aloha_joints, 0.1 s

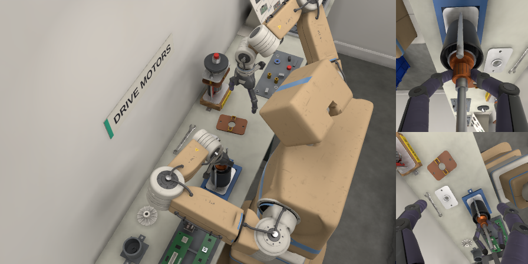R joints 145 31 -112 127 -67 40 34, 296 -215 317, 0 0 -100, -87 49 0, 114, tips 0 -65 146, 0 66 147. L joints 104 7 -103 114 -53 0 19, 292 -22 164, 0 -38 -92, 100 1 -1, 22, tips 0 19 145, 0 -19 146. Torso joints 488. Base. Camera 22 613 1388, 28 -49 -83, -89 -44 -4
[1.809, 0.124, -1.793, 1.998, -0.930, -0.005, 0.328, 0.18, 0.000, 0.019, 0.145, 0.000, -0.019, 0.146, 2.532, 0.539, -1.962, 2.213, -1.177, 0.698, 0.599, 0.90, 0.000, -0.065, 0.146, 0.000, 0.066, 0.147, 0.488, 0.000, 0.000, 0.000]

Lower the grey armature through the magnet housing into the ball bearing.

[1.801, 0.134, -1.798, 2.001, -0.923, -0.012, 0.318, 0.06, 0.000, -0.016, 0.125, 0.000, 0.028, 0.112, 2.532, 0.538, -1.962, 2.213, -1.177, 0.697, 0.599, 0.91, 0.000, -0.066, 0.146, 0.000, 0.066, 0.147, 0.488, 0.000, 0.000, 0.000]
